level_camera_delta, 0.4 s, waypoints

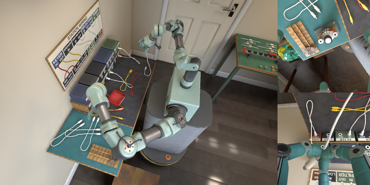R 83 900 1036, -37 90 24, -76 -15 -63, 0, tips 0 -11 132, 1 1 132, -8 5 131. L -161 880 427, 0 100 0, 23 0 97, 142, tips 0 82 147, 71 -41 147, -71 -41 147. Base. Camera 1190, 4 83 56, 100 -5 0

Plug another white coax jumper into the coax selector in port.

R509378535537468515500t500511493i484491486m514492489 L500500500 B500500500
